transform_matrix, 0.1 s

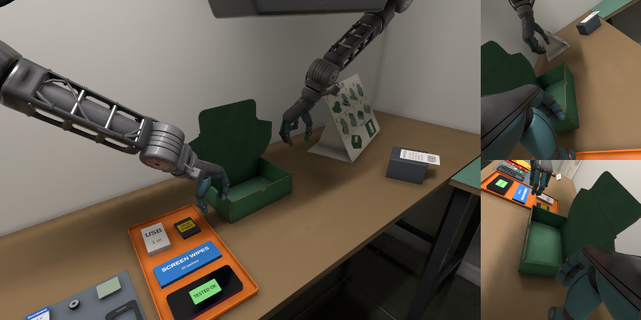R 165 -188 152, -7 -14 -99, 39 91 -16, 41, tips 14 19 124, 24 75 125, 7 75 125, -10 40 66. L 64 185 114, 2 -2 -100, -40 91 -3, 49, tips 15 -15 124, 23 -79 125, 6 -79 125, -10 -40 66. Base. Camera -444 401 513, 76 -45 -46, -53 -85 -4
right matrix: -0.918 0.390 -0.070 0.165 0.396 0.908 -0.140 -0.188 0.009 -0.156 -0.988 0.152; gripper: 0.041; thumb: 0.014 0.019 0.124; index: 0.024 0.075 0.125; middle: 0.007 0.075 0.125; ring: -0.010 0.040 0.066
left matrix: -0.914 -0.404 0.024 0.064 -0.405 0.914 -0.018 0.185 -0.015 -0.026 -1.000 0.114; gripper: 0.049; thumb: 0.015 -0.015 0.124; index: 0.023 -0.079 0.125; middle: 0.006 -0.079 0.125; ring: -0.010 -0.040 0.066
base: 0.000 0.000 0.000

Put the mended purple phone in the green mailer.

right matrix: -0.898 0.433 -0.082 0.166 0.441 0.885 -0.152 -0.197 0.007 -0.173 -0.985 0.157; gripper: 0.042; thumb: 0.015 0.018 0.124; index: 0.024 0.076 0.125; ring: -0.010 0.041 0.065
left matrix: -0.835 -0.550 0.027 0.042 -0.550 0.835 -0.014 0.200 -0.015 -0.026 -1.000 0.113; gripper: 0.056; thumb: 0.015 -0.011 0.124; index: 0.023 -0.082 0.125; middle: 0.006 -0.082 0.125
